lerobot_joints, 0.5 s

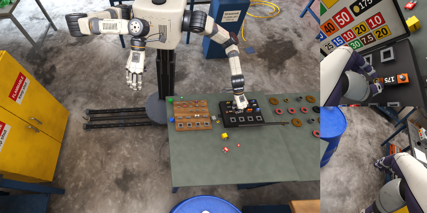R joints 113 18 -85 100 -103 93 -98, 520 19 1380, 0 0 -100, 100 0 0, 96, tips 15 -12 123, 21 106 124, 4 106 125, -13 107 122, -28 104 102. L joints -37 42 30 106 31 -53 32, 342 576 954, 0 0 -100, -82 -57 0, 0, tips 18 -36 124, 16 -59 126, 7 -44 67, -10 -40 59, -21 -40 54. Torso joints 892. Base. Camera 1008 240 2019, -48 -14 -86, -22 98 -4
{"right_j1.pos": 113.0, "right_j2.pos": 17.8, "right_j3.pos": -84.5, "right_j4.pos": 100.5, "right_j5.pos": -102.9, "right_j6.pos": 93.5, "right_j7.pos": -98.3, "right_grip.pos": 100, "right_thumb_x.pos": 15.0, "right_thumb_y.pos": -12.0, "right_thumb_z.pos": 123.1, "right_index_x.pos": 21.1, "right_index_y.pos": 105.6, "right_index_z.pos": 124.2, "right_middle_x.pos": 4.0, "right_middle_y.pos": 106.3, "right_middle_z.pos": 125.3, "right_ring_x.pos": -12.5, "right_ring_y.pos": 106.7, "right_ring_z.pos": 121.6, "right_little_x.pos": -28.1, "right_little_y.pos": 104.4, "right_little_z.pos": 102.2, "left_j1.pos": -36.5, "left_j2.pos": 42.0, "left_j3.pos": 29.8, "left_j4.pos": 106.5, "left_j5.pos": 30.7, "left_j6.pos": -53.3, "left_j7.pos": 32.3, "left_grip.pos": 0, "left_thumb_x.pos": 17.8, "left_thumb_y.pos": -36.1, "left_thumb_z.pos": 124.3, "left_index_x.pos": 16.0, "left_index_y.pos": -58.9, "left_index_z.pos": 125.6, "left_middle_x.pos": 6.8, "left_middle_y.pos": -43.9, "left_middle_z.pos": 67.1, "left_ring_x.pos": -10.0, "left_ring_y.pos": -39.8, "left_ring_z.pos": 59.0, "left_little_x.pos": -21.1, "left_little_y.pos": -39.8, "left_little_z.pos": 53.6, "t1.pos": 891.9, "forward.pos": 0.0, "left.pos": 0.0, "turn_left.pos": 0.0}

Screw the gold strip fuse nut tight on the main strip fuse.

{"right_j1.pos": 113.1, "right_j2.pos": 17.5, "right_j3.pos": -84.5, "right_j4.pos": 100.3, "right_j5.pos": -102.9, "right_j6.pos": 93.6, "right_j7.pos": -98.2, "right_grip.pos": 100, "right_thumb_x.pos": 14.9, "right_thumb_y.pos": -12.0, "right_thumb_z.pos": 123.1, "right_index_x.pos": 21.1, "right_index_y.pos": 105.6, "right_index_z.pos": 124.3, "right_middle_x.pos": 3.9, "right_middle_y.pos": 106.3, "right_middle_z.pos": 125.3, "right_ring_x.pos": -12.6, "right_ring_y.pos": 106.7, "right_ring_z.pos": 121.6, "right_little_x.pos": -28.1, "right_little_y.pos": 104.3, "right_little_z.pos": 102.2, "left_j1.pos": -38.0, "left_j2.pos": 43.4, "left_j3.pos": 30.0, "left_j4.pos": 105.6, "left_j5.pos": 34.2, "left_j6.pos": -50.6, "left_j7.pos": 28.7, "left_grip.pos": 2, "left_thumb_x.pos": 17.9, "left_thumb_y.pos": -33.5, "left_thumb_z.pos": 124.2, "left_index_x.pos": 15.9, "left_index_y.pos": -61.6, "left_index_z.pos": 125.9, "left_middle_x.pos": 6.8, "left_middle_y.pos": -44.0, "left_middle_z.pos": 66.7, "left_ring_x.pos": -10.0, "left_ring_y.pos": -40.0, "left_ring_z.pos": 59.2, "left_little_x.pos": -21.3, "left_little_y.pos": -40.1, "left_little_z.pos": 53.7, "t1.pos": 891.8, "forward.pos": 0.0, "left.pos": -0.1, "turn_left.pos": 0.0}
